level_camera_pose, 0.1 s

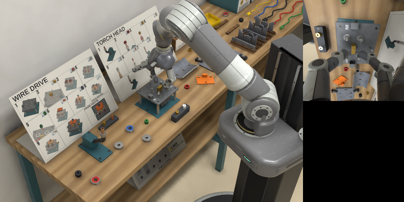R 43 1228 1467, -4 100 4, -76 -6 64, 26, tips 0 -26 177, 30 125 157, 0 24 179, -30 125 157. Base. Camera 2221, 0 68 74, 100 0 0
R511807617496600504424494564026t500500500i500500500m500500500r500500500 B500500500

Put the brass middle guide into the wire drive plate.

R511807617496600504424494564104t500452504m500548503
